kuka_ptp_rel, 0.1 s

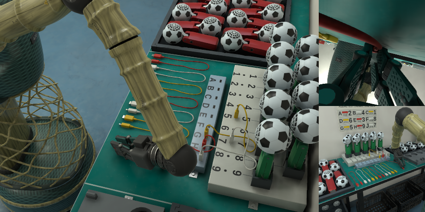R joints 121 5 -30 87 18 -106 -13, 587 -431 30, -79 46 -40, -50 -87 0, 11. Torso joints 517. Camera 798 -1071 889, -9 68 -73, 100 8 -5

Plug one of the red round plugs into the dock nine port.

PTP_REL {A1 0.76, A2 -0.17, A3 -0.21, A4 0.23, A5 -0.09, A6 0.13, A7 0.06}
GRIP(0.1)
